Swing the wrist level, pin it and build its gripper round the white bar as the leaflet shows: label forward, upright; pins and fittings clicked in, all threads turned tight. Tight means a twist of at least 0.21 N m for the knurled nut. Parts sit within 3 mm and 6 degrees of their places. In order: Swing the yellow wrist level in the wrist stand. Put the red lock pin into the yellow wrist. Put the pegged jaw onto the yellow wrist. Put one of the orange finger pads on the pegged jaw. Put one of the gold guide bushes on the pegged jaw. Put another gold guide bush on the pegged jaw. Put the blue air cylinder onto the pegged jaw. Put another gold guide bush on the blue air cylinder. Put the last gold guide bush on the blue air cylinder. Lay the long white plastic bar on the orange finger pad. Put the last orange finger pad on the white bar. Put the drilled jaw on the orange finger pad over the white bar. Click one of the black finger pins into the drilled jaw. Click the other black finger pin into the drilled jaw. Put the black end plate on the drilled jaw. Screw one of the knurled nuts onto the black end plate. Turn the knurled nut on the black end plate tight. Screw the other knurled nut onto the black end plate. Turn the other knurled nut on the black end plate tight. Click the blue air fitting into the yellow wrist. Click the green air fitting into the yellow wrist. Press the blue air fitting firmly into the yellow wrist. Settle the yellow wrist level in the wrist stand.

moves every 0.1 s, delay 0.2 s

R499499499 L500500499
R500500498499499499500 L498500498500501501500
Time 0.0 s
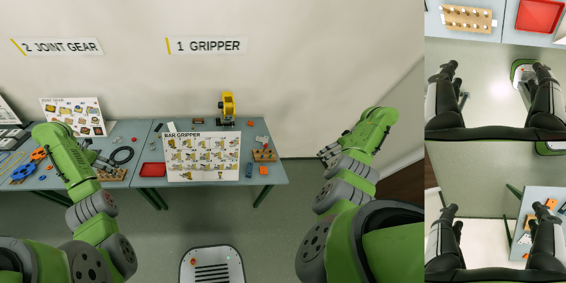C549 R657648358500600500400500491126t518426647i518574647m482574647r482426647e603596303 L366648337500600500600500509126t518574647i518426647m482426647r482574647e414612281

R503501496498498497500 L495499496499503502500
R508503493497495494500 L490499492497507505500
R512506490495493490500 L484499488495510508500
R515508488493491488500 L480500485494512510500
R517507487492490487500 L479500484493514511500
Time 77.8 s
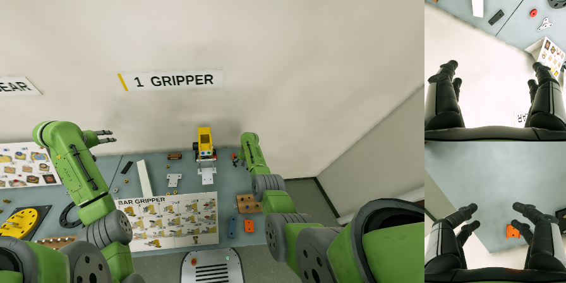C549 R550703378500600500405500530061t518461646i518539646m482539646r482462646e549620303 L370619354463577552419500442126t518574647i518426647m482426647r482574647e432610266

B540507501
B533506500
B526504500
B518503500
B510502500
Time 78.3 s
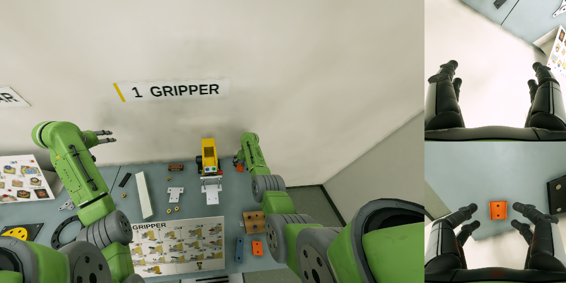C549 R550703377500600499405500530061t518461646i518539646m482539646r482462646e550620301 L370619353463577552419500442126t518574647i518426647m482426647r482574647e432610265

hold
hold
hold
hold
hold
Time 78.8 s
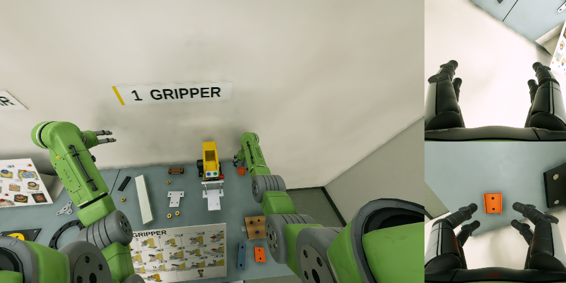C549 R550703377500600500405500530061t518461646i518539646m482539646r482462646e549620302 L370619353463577552419500442126t518574647i518426647m482426647r482574647e432610266

hold
hold
hold
hold
hold
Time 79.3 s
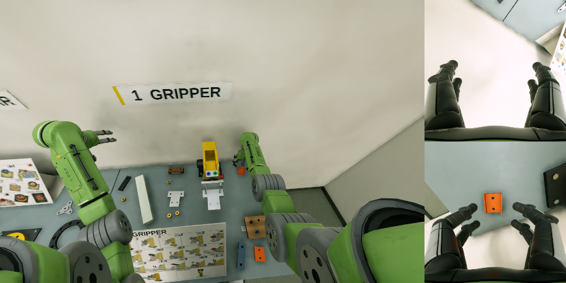C549 R550703378500600500405500530061t518461646i518539646m482539646r482462646e549620303 L370619354463577552419500442126t518574647i518426647m482426647r482574647e432610266

R501505499
R502511499
R503513498
R502511499
R501509499
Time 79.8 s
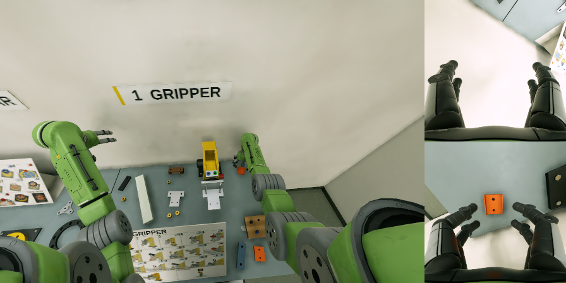C549 R550705378500600499405500530061t518461646i518539646m482539646r482462646e549620304 L370619354463577552419500442126t518574647i518426647m482426647r482574647e431610267

R501506498501500500500
R501503498
hold
hold
hold
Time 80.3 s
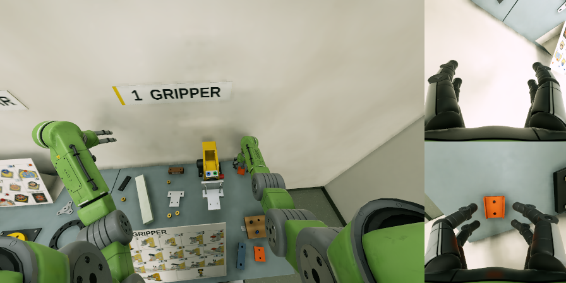C549 R551710378500600500405500530061t518461646i518539646m482539646r482462646e550621305 L370619354463577552419500442126t518574647i518426647m482426647r482574647e431610266

hold
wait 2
R501503500
R501509501500499500500
R502514501
R502518501500499500500
